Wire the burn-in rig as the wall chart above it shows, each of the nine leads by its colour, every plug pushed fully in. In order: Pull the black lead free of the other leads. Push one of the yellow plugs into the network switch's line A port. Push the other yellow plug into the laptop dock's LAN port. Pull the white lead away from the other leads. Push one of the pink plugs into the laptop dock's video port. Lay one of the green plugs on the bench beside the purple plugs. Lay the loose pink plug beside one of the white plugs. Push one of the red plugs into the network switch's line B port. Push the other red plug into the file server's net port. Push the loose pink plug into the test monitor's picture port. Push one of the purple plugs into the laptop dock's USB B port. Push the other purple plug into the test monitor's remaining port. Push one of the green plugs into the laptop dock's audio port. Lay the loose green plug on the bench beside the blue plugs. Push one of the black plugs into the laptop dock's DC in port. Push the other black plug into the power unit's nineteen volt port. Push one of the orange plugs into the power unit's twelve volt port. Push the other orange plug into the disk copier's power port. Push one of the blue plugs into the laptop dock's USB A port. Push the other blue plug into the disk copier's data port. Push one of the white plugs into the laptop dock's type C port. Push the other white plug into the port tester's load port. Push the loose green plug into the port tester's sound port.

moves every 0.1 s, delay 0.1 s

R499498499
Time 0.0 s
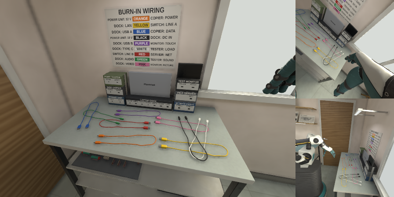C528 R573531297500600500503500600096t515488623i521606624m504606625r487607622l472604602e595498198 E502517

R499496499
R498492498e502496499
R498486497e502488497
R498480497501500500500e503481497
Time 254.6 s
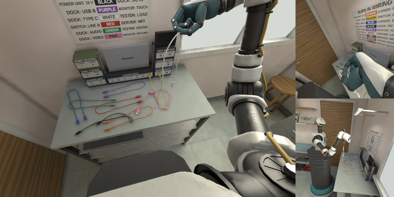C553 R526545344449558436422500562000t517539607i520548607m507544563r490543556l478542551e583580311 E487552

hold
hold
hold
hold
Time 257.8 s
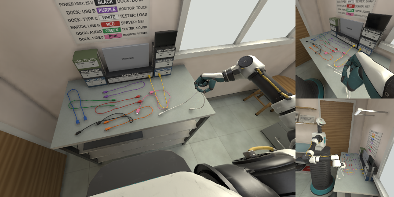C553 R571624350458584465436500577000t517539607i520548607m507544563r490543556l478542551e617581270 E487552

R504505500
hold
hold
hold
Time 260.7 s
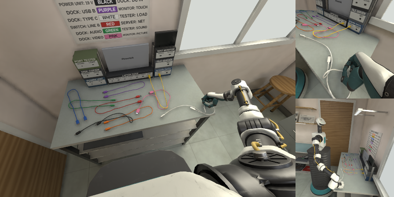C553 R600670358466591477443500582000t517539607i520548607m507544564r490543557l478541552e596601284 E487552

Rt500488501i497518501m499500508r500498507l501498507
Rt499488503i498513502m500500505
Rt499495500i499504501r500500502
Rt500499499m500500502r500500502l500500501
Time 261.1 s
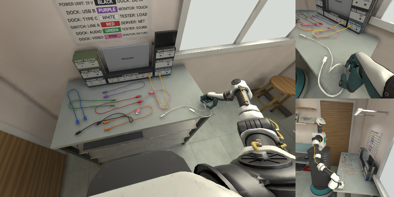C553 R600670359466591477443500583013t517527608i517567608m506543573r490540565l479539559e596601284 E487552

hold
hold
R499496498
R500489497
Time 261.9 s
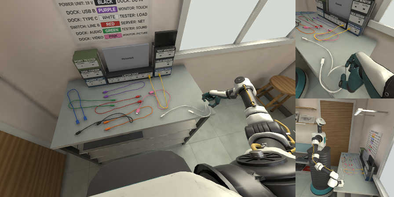C553 R600663358467591477444500583013t517527606i517567608m506543574r490540566l478539560e601600280 E487552

R499476496
R499476496
R500477496
R500485497
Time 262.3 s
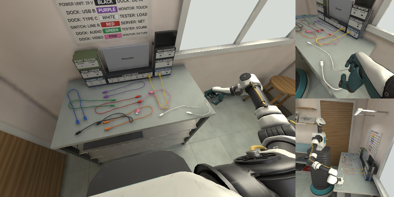C553 R600653356467591477443500582013t517527606i517567608m506543574r490540566l478539560e607595274 E487552

hold
hold
hold
R492499502t500498500i500502500
R484499506500500501500
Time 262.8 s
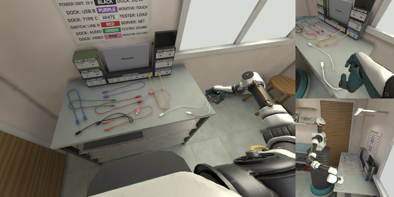C553 R600651356466591477444500583013t517527606i517567608m506543574r490540566l478539560e609593273 E487552

R474499512500500502500
R465499518499500502500
R455501522499501502500
R449501525499501503500
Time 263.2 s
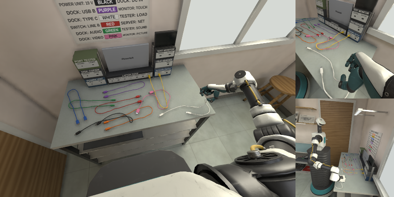C553 R593652360464591477444499583016t517526606i517569608m506543574r490540566l478539560e604598277 E487552

R447501526499501503500
R446501527499501502500
R446502526500502502500
R446501525500502502500
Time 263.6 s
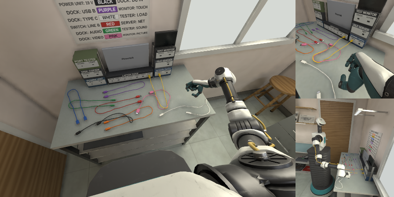C553 R569653372460588475445498583016t517526606i517569608m506543574r490540566l478539560e589607286 E487552

R446502525499502501500
R446502525499502501500
R446504523500503501500
R446506522500503501500
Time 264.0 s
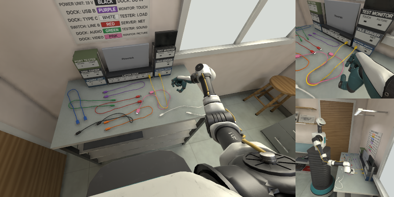C553 R546655383457587475447498585016t517526606i517569608m506543574r490540566l478539560e570609297 E487552

R447510520500503500500
R449514517500504499500
R458518510500504499500
R469519504500503499500
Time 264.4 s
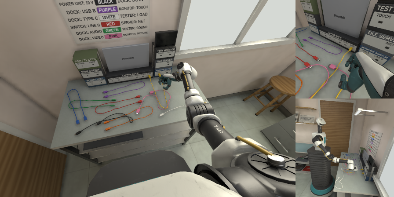C553 R524659392455586476451499587016t517526606i517569608m506543574r490540566l478539560e552607305 E487552

R480516500500502499500
R487510498500502499500
R494505498
hold
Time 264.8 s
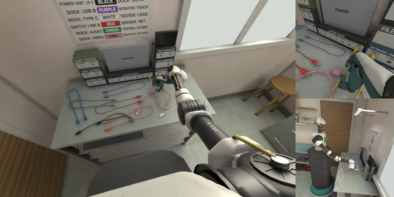C553 R515667394455586477454500589016t517526606i517569608m506543574r490540566l478539560e545605307 E487552

hold
hold
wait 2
R500498497
hold
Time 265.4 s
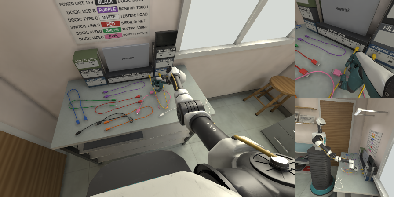C553 R514667393456587477455500589016t517526606i517569608m506543574r490540566l478539560e544605307 E487552

hold
R499497499
hold
R498499498
R491504494
R485509491
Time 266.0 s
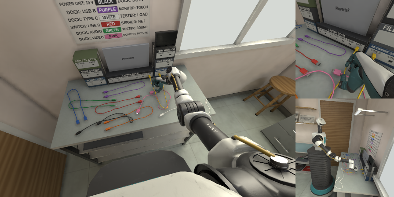C553 R514667393456587477455500589016t517526606i517569608m506543574r490540566l478539560e544606306 E487552

R487511492
R494510495
R498508497
R499505498
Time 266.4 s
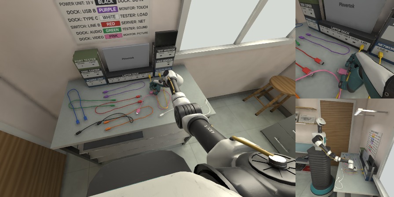C553 R510672391455587477455500589016t517526606i517569608m506543574r490540566l478539560e542607305 E487552

hold
R500499499
Rt500505500i500494500
hold
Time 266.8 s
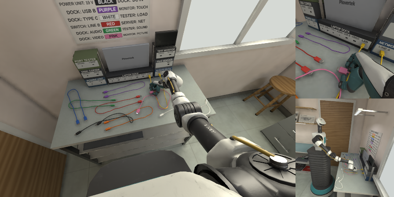C553 R510674391455587477455500589016t517526606i517569608m506544575r490540566l478539560e542606305 E487552

Ri501494499
Ri501494499
Rt500499500i501494500
Rt500505497i501492496m500500498r500500498l501500499
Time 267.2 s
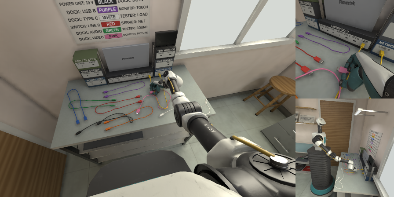C553 R510674391456587477455500589008t517530607i518563608m506543575r490540566l478539560e542606306 E487552

Rt502515493i503485491m500500497r500500497l501500497
Rt503523488i505480486m500500497
R499498498501499500500i504479486m500500497r500500497l501500497
Rm500500497r500500497
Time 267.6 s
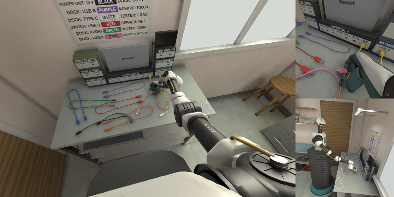C553 R510674391456587477455500589007t518530606i519561608m506544572r490540564l479539557e542606306 E487552

R499498498500500500500i505478486m500500497l501501498
R499497498t502522487m500500497r500500497l500500498
R499494498
R499491499t502523487i505478485m500500497r500501497l500500498
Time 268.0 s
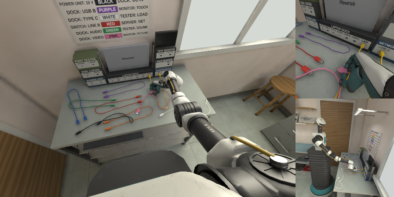C553 R510674391456587477454500589007t518531607i518561609m506544568r490540561l479539554e542606305 E487552

R499490499
R500493498t502523486m500500497r500501498l500501498
R500496498
hold
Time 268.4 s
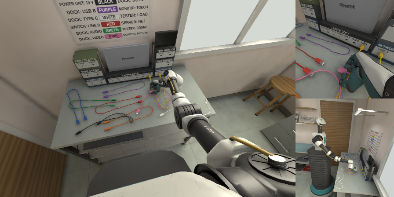C553 R510671391456587477454500589007t518531607i518561609m506544565r490541558l479540552e542608304 E487552

Rm500501498r500501499l500501499
R499497499
R500491498500502500500
R502483498500504500500i505477484r499501499l500501500
R506474495499508500500
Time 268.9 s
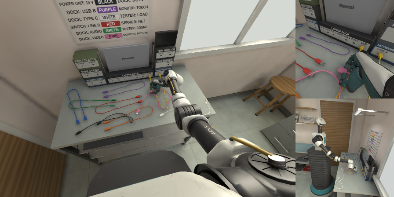C553 R510670391455587478455500589007t518531607i518561609m506545562r490542556l478541551e543609303 E487552

R512467493499513501500
R520469488499518501500
R528475483499522500500
R533485481499525500500
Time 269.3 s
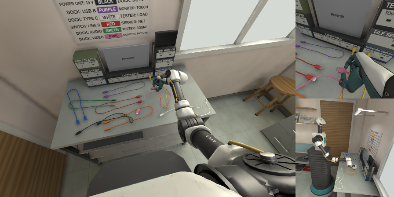C553 R515659388452586485472500596007t518531607i518561609m506545562r489543556l478542551e547619292 E487552

R534493480499525500500
R535499480500525499500
R535501480500525499500
R534503479500524499500
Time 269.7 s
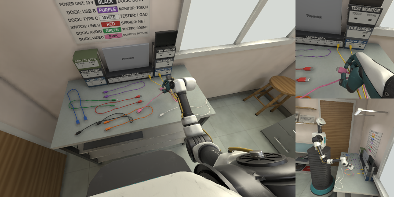C553 R529655381450587503508501600007t518531607i518561609m506545562r489543556l478542551e555627276 E487552

R532503481501523499500
R528503483501520500500
R523502486501516500500
R516502490500512500500
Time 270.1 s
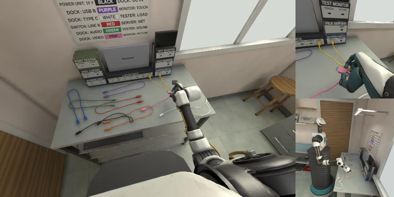C553 R544657374454587520541500591007t518531607i518561609m506545562r489543556l478542551e561631263 E487552

R510501494500508499500
R504500497
hold
hold
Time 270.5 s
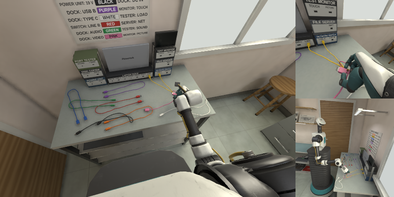C553 R549658372458587526552499586007t518531607i518561609m506545562r489543556l478542551e562632259 E487552

hold
hold
hold
R499499500
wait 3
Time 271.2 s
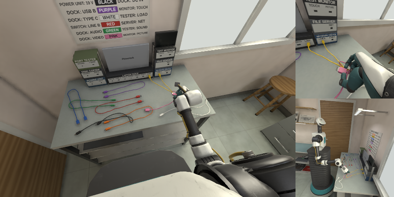C553 R549658372458587526551500586007t518531607i518561609m506545562r489543556l478542551e562632259 E487552

B501500504
B503500514
R499499500 B505500530
B508500545
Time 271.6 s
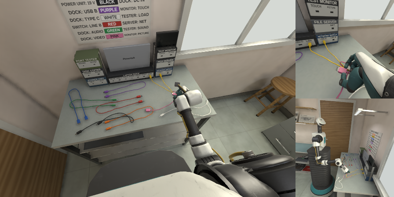C553 R549658372458587526551499586007t518531607i518561609m506545562r489543556l478542551e562632259 E487552

B511500556
B512500565
B513500571
B513500573
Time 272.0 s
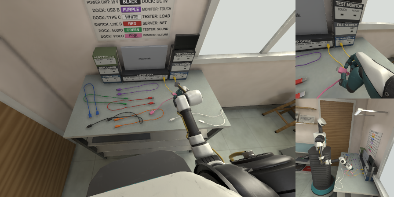C553 R549658372458587526551500586007t518531607i518561609m506545562r489543556l478542551e562632259 E487552

B513500569
B512500562
B510500552
B507501539
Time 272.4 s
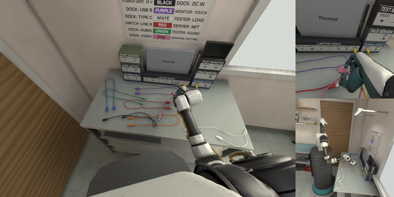C553 R549658372458587526552500586007t518531607i518561609m506545562r489543556l478542551e562632259 E487552

B504500524
hold
hold
hold
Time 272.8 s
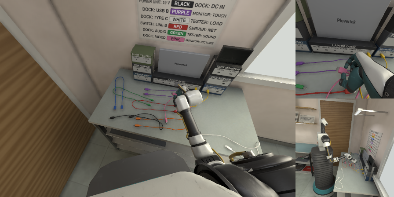C553 R549658372458587526552500586007t518531607i518561609m506545562r489543556l478542551e562632258 E487552

hold
hold
hold
hold
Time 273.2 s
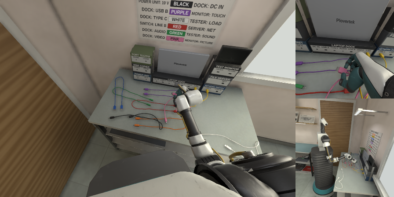C553 R549658372458587526552500586007t518531607i518561609m506545562r489543556l478542551e562632259 E487552

hold
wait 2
R502498499500504500500
R505497500500508499500
R509497500499513499500
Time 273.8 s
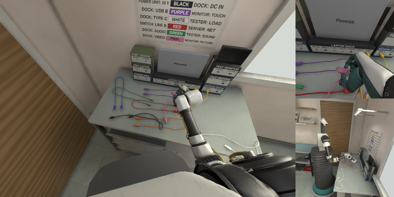C553 R549658372458587526552500585007t518531607i518561609m506545562r489543556l478542551e562632259 E487552

R511496500499517499500
R514495500499521499500
R516495501499524498500
R517495501500526498500
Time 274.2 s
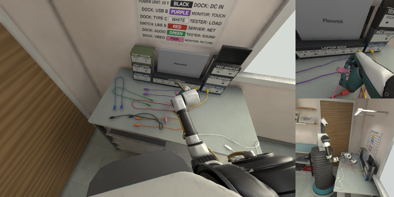C553 R555657372466588534572500570007t518531607i518561609m506545562r489543556l478542551e558632259 E487552

R517495501500526498500
R517496502500525498500
R517497504500526498500
R517500507500526498500
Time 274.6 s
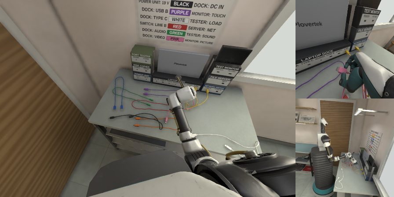C553 R563655374483588544592498539007t518531607i518561609m506545562r489543556l478542551e552632264 E487552

R517502510500526498500
R518507516501525498500
R517512522501523498500
R515516525501519499500
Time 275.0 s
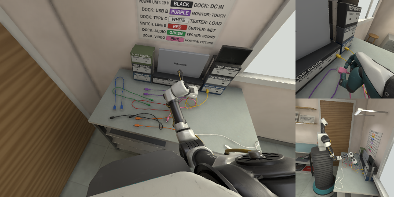C553 R572657378503588547600496502007t518531607i518561609m506545562r489543556l478542551e547628276 E487552

R511517523501515500500
R507514517501510500500
R504510510500506500500
R501504504500503500500
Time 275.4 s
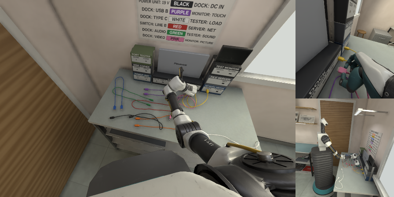C553 R577665388514588546598495479007t518531607i518561609m506545562r489543556l478542551e544620291 E487552

hold
R499498498
hold
hold
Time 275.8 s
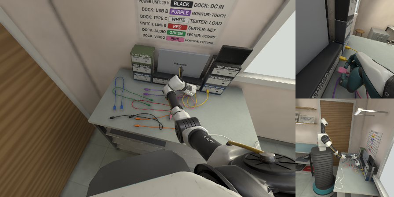C553 R578666389515588546597495476007t518531607i518561609m506545562r489543556l478542551e543618293 E487552

hold
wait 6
R500498502500500501500
R501498504499500501500
R501497504
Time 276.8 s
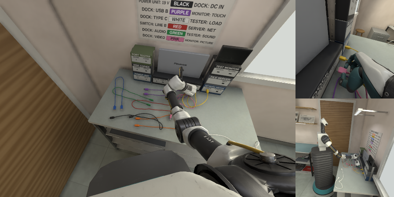C553 R578666390515588545597496476007t518531607i518561609m506545562r489543556l478542551e543618294 E487552

R501498504
R501498504
R501498504
R500497502
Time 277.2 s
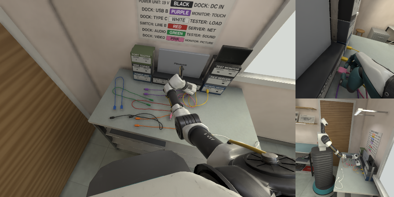C553 R578666392514588544597496476007t518531607i518561609m506545562r489543556l478542551e543615296 E487552

hold
hold
R500497503
R501497505
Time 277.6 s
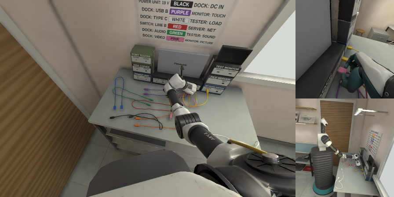C553 R579666392514588544597496476007t518531607i518561609m506545562r489543556l478542551e543615297 E487552

R502496508
R502495510
R502496512
R501496513
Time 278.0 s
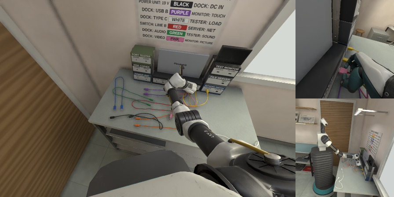C553 R580666395515589544597496476007t514532607i518561610m506545562r489543556l478542551e543613300 E487552

hold
R500497508
hold
hold
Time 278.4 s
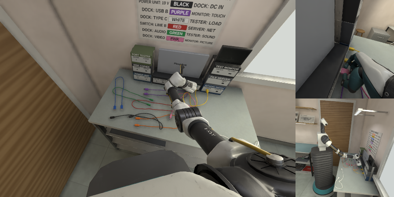C553 R580666396515589544597496476007t513532607i518561610m506545562r489543556l478542551e543610303 E487552

hold
hold
hold
hold
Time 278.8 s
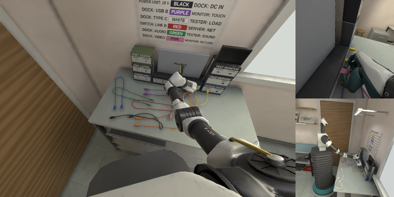C553 R580666397515588544597496476007t514532607i518561610m506545562r489543556l478542551e543610303 E487552

R499497503
hold
hold
R499497503500500501500
hold
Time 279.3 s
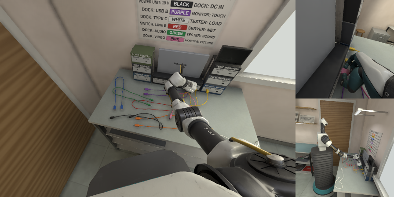C553 R580666396515588544597496476007t514532607i518561610m506545562r489543556l478542551e543610303 E487552

R500496505
R501496507
R501496510
R502496512
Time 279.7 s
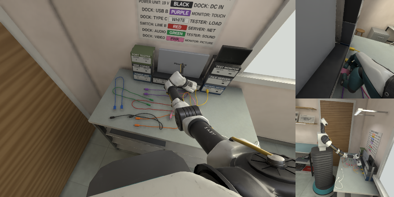C553 R580666397514589543597497476007t514532607i518561610m506545562r489543556l478542551e543609304 E487552

hold
hold
hold
hold
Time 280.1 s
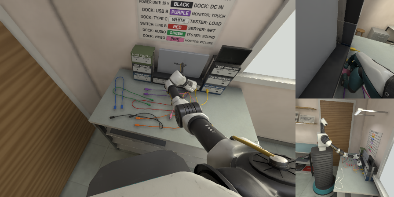C553 R580666399514589544597497475007t513532607i518561610m506545562r489543556l478542551e543607307 E487552

R500497502t506517491i504481489
R499498498500500500500t502506497i501493497
R499499497t500499500i500501500
R499500496t500496501i500503500
